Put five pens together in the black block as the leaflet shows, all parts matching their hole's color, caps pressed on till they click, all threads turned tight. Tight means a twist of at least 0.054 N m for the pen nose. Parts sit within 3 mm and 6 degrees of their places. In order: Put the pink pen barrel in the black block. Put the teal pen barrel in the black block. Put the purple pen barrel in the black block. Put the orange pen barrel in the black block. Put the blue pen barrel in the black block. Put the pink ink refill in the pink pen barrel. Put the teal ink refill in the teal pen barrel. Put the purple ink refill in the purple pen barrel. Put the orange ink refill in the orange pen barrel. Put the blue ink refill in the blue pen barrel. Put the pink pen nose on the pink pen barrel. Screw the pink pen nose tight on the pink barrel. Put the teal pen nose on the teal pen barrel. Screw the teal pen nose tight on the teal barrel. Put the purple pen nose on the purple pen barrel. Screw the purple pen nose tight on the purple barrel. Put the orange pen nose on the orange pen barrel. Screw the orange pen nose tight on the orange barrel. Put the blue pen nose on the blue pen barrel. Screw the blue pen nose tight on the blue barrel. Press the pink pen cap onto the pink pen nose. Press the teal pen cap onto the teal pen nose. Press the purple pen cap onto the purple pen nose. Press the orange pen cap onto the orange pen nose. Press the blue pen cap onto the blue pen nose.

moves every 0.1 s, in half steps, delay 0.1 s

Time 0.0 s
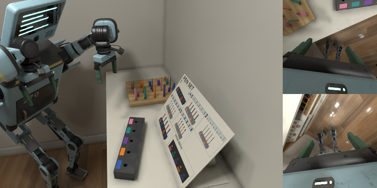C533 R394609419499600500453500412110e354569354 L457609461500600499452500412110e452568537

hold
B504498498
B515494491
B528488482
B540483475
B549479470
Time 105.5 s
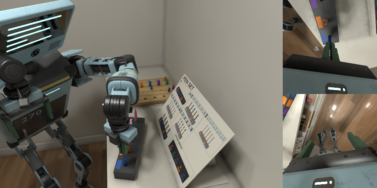C533 R406609373499600500438500421110e356570316 L480641369500600499583499445004e482590447

hold
L500500500
hold
L500494500
L500486500
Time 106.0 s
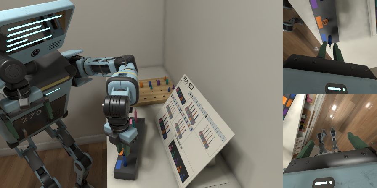C533 R406609373499600500438500421110e356570316 L480641369500600499583499445022e482590447

L500476500
L500466500
L500460510500496500506
L499458530500490500500
L500470559500480500500
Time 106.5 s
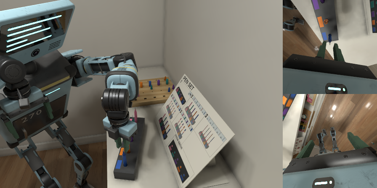C533 R406609373499600500438500421110e357570316 L480633371500600499585499447028e482585450

L500492588500470500500
L499510603500464500500
L500516608501464502500
L499516606501464502500
L497516607501462502500e514500603
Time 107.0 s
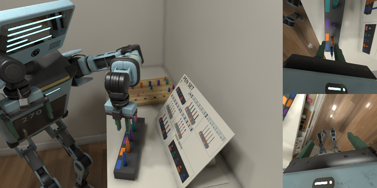C533 R406609373499600500438500421110e356570316 L480633396501600498596499473028e490585476

L500516608501462502500
L503516608501464502500
L503516608503464500500
L504516607503462500500
L509516606501462502500
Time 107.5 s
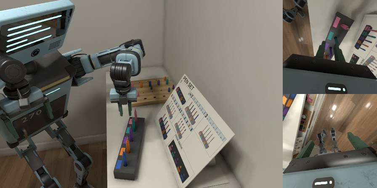C533 R406609373499600500438500421110e356570316 L480637425501600499600499508028e490588505

L511516607500464500500
L513514606500464500500
L513514606501464502500
L516516603503464500500
L519516604503464500500
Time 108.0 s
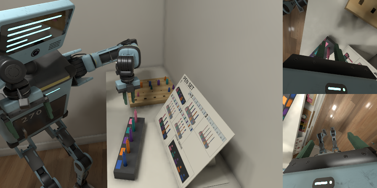C533 R406609373499600500438500421110e356570316 L483641454501600499591500542028e478598534

L519514604500464500500
L521514603500464500500
L521516603503464500500
L524516603503464500500e424538558
L521516596500466500500e428540548
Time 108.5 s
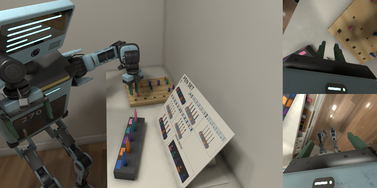C533 R406609373499600500438500421110e356570316 L488645483501600499571500570028e458608555

L517516581500468500500
L512524560502476499500
L508536536
L503532515
L501516504
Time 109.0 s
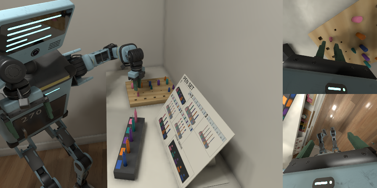C533 R406609373499600500438500421110e356569316 L492652500501600500555500584028e446613561

L502502499500500500500
hold
hold
hold
L498516501
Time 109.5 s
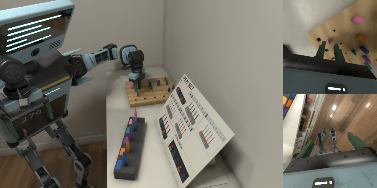C533 R406609373499600500438500421110e356569316 L492653500501600500555500584028e446613561

L498534501
L500540500
L500536500e497506500
L500522500
L500506500
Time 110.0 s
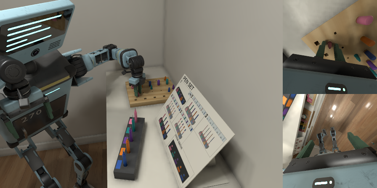C533 R406609373499600500438500421110e356569316 L492662500501600500555500584028e445613562

hold
L500500500500500500472
L500500500
hold
hold
hold
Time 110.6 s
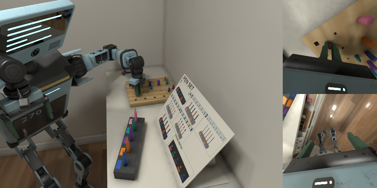C533 R406609373499600500438500421110e357569316 L492662500501600500555500584012e445613562

hold
L500486500
L500472497
L500456486500498500500
L498446470500492500500
L498450445500482500500
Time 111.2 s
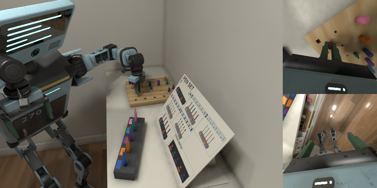C533 R406609373499600500438500421110e357569316 L492654498501600499554500584012e449612560

L499460425500472500500
L497464412501468502500
L496462407500468503500
L497462405498468501500
L497462405500468500500
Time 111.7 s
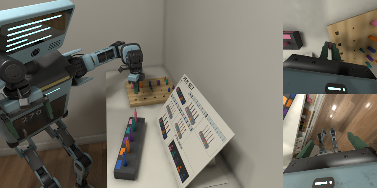C533 R406609373499600500438500421110e357569316 L491643476500600499530500596012e469603546

L497462405500466500500e560456426
L498462406498466501500
L498460406498468501500
L496462407500468500500
L496466415499468498500
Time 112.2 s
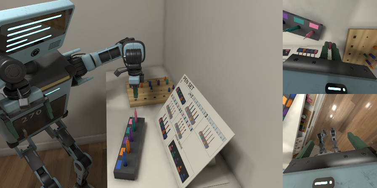C533 R406609373499600500438500421110e357569316 L490632450499600499499501600012e484591523

L499474425499470498500
L498496445498480501500e513478449
L499516464498490501500
L500518483
L499512496
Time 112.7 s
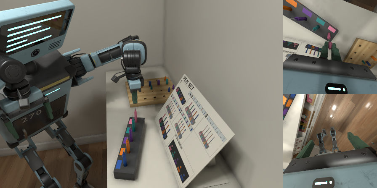C533 R406609373499600500438500421110e357570316 L490630434500600499480501598012e488587511

L500506500
hold
hold
hold
L498510501
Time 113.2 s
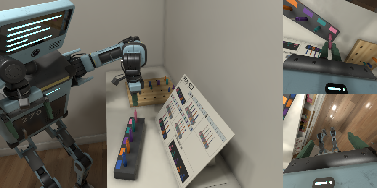C533 R406609373499600500438500421110e356570316 L490632434500600498480502598012e488587511

L500520503
L501528502
L500530500
L500526500
L500518500
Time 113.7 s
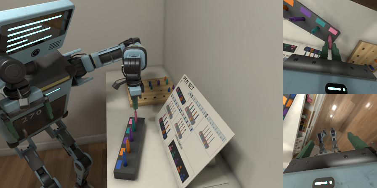C533 R406609373499600500438500421110e356570316 L490638434500600498480502598012e488590512

L500512500
L500510500
hold
hold
hold
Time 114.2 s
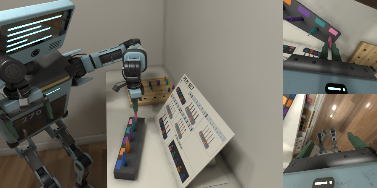C533 R406609373499600500438500421110e356570316 L490640434500600498480502598012e488591512

L500500500500544500500
L500502500500588500500
L500502500499602498500e500502497
L500502500499604498500
L500502500499604498500
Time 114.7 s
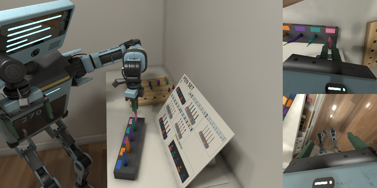C533 R406609373499600500438500421110e356569316 L490640434500600498549501587012e488592512

L500502500500604500500e501506502
L500502500500604500500
L500502500499604498500
L500502500499604498500e500502500
L500502500500604500500
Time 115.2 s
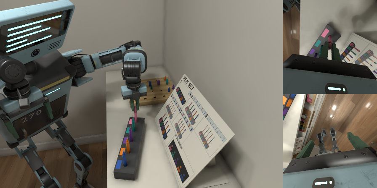C533 R406609373499600500438500421110e357570316 L490640434500600499600500507012e489593512

L500502500500604500500
L500502500498604501500e500502500
L500502500498604501500
L500502500499604498500
L500502500499604498500
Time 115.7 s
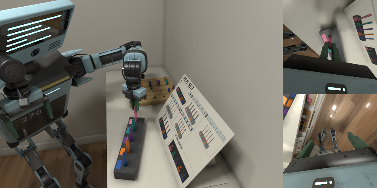C533 R406609373499600500438500421110e357569316 L490641434500600499561499421012e489594511

L500502500500604500500e500502497
L500502500500604500500
L500502500498604501500
L500502500498604501500
L500502500499604498500e500502500
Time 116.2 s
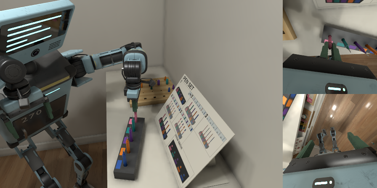C533 R406609373499600500438500421110e357570316 L490641434500600499468498405012e489596511

L500502500499604498500
L500502500500604500500
L500502500500604500500e500504500
L500502500500590500510
L500500500500514500507
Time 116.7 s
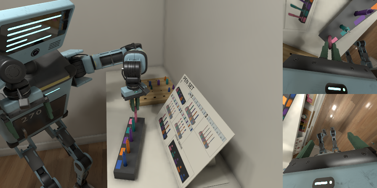C533 R406609373499600500438500422110e356570316 L490641434500600499405500470019e489597511

L500500500500432500500
L500500500500396500500e498492504
L500500500500390500500
L500500500500388500500
L500500500501390502500e498492501
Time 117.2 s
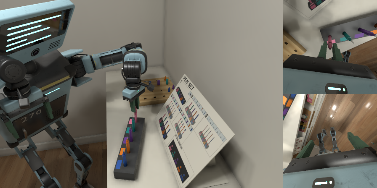C533 R406609373499600500438500421110e356569316 L490641434500600499460499408019e489596511

L500500500500390503500
L500498500500388500500
L500500500500388500500
L500500500500390500500e498492501
L500500500501390502500
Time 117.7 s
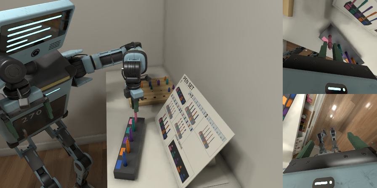C533 R406609373499600500438500421110e356569316 L490641434500600498559499419019e489594512

L500500500501390502500
L500500500500390500500e499494498
L500500500500390500500
L500500500500388500500
L500500500501388502500e499492498
